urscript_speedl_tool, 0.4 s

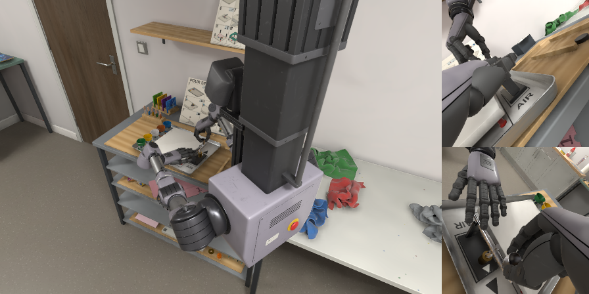R -79 900 1223, 1 100 0, -100 1 1, 14, tips 15 31 124, 22 60 126, 5 61 125, -11 40 62, -27 37 56. L -185 992 1099, 35 90 27, -73 45 -52, 30, tips 56 -104 74, 30 -143 97, 5 -154 102, -20 -145 98, -44 -122 85. Base. Camera 1019, 1 61 79, 100 -2 0

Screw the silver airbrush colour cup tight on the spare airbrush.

speedl(in_tool([-0.003, 0.002, -0.001, 0.00, 0.01, 1.88]), a=5) # right
rq_move(254) # right
set_thumb([0.001, 0.014, -0.003]) # right
set_index([0.000, -0.007, -0.003]) # right
set_middle([0.000, -0.009, -0.001]) # right
set_ring([0.000, 0.003, -0.006]) # right
set_little([0.000, 0.003, -0.008]) # right
speedl(in_tool([0.000, 0.000, 0.000, 0.00, 0.00, 0.00]), a=5) # left
rq_move(216) # left
set_thumb([0.000, 0.000, 0.000]) # left
set_index([0.000, 0.000, 0.000]) # left
set_middle([0.000, 0.000, 0.000]) # left
set_ring([0.000, 0.000, 0.000]) # left
set_little([0.000, 0.000, 0.000]) # left
set_base([0.000, 0.000, 0.000])
